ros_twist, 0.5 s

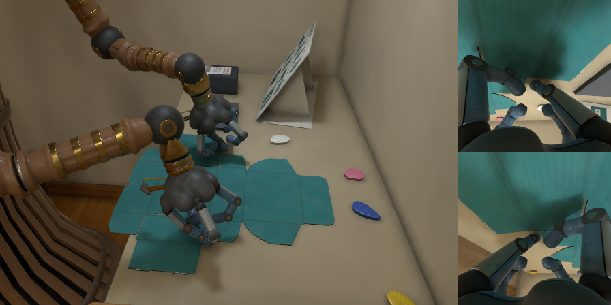R 591 -339 16, 32 -20 -93, 88 42 21, 11, tips 0 3 177, 34 0 132, 0 34 132, -34 0 133. L 634 66 17, 35 12 -93, -77 60 -22, 12, tips 0 -2 177, 34 0 132, 0 -34 132, -34 0 132. Base. Camera 602 -1043 689, 4 85 -53, 100 -2 3

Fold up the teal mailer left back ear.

right_twist: {linear: {x: -0.081, y: 0.028, z: 0.003}, angular: {x: 0.00, y: 0.00, z: 0.02}}
right_gripper: {position: 0.019}
right_thumb: {thumb_x: 0.000, thumb_y: -0.006, thumb_z: 0.002}
right_index: {index_x: 0.000, index_y: 0.000, index_z: 0.000}
right_middle: {middle_x: 0.000, middle_y: 0.000, middle_z: 0.000}
right_ring: {ring_x: 0.000, ring_y: 0.000, ring_z: 0.000}
left_twist: {linear: {x: -0.094, y: 0.003, z: 0.002}, angular: {x: 0.01, y: 0.00, z: 0.02}}
left_gripper: {position: 0.016}
left_thumb: {thumb_x: 0.000, thumb_y: 0.002, thumb_z: 0.002}
left_index: {index_x: 0.000, index_y: 0.000, index_z: 0.000}
left_middle: {middle_x: 0.000, middle_y: 0.000, middle_z: 0.000}
left_ring: {ring_x: 0.000, ring_y: 0.000, ring_z: 0.000}
cmd_vel: {linear: {x: 0.000, y: 0.000}, angular: {z: 0.000}}
